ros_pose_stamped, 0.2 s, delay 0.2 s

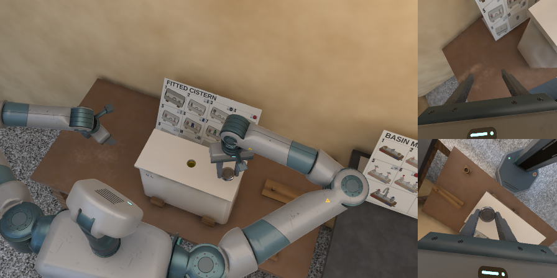R 433 -243 387, -1 0 -100, -33 94 0, 46. L 552 239 269, 38 0 -92, -52 -83 -22, 83. Base. Camera -211 -263 1643, 52 7 -85, 20 -98 4
right_pose: {position: {x: 0.4332, y: -0.2433, z: 0.3872}, orientation: {x: 0.168, y: -0.986, z: 0.002, w: 0.004}}
right_gripper: {position: 0.0461}
left_pose: {position: {x: 0.5524, y: 0.2392, z: 0.2686}, orientation: {x: -0.938, y: 0.287, z: -0.187, w: 0.058}}
left_gripper: {position: 0.0833}
base: {forward: 0.0000, left: 0.0000, turn_left: 0.000}

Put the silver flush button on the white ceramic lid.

right_pose: {position: {x: 0.4835, y: -0.1330, z: 0.3798}, orientation: {x: 0.323, y: -0.946, z: -0.002, w: 0.001}}
right_gripper: {position: 0.0367}
left_pose: {position: {x: 0.5524, y: 0.2395, z: 0.2686}, orientation: {x: -0.938, y: 0.287, z: -0.187, w: 0.058}}
base: {forward: 0.0000, left: 0.0001, turn_left: 0.000}
